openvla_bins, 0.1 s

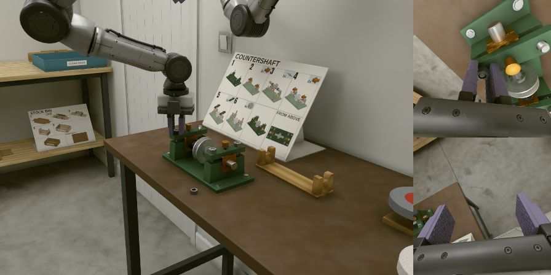R -108 -517 1356, -75 67 2, -27 -33 91, 94. L -84 -24 1039, -2 94 34, 100 4 -7, 16. Base. Camera 437, 2 -94 -34

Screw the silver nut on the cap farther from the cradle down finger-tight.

128 128 128 128 128 128 255 128 128 128 128 132 130 0 128 128 128
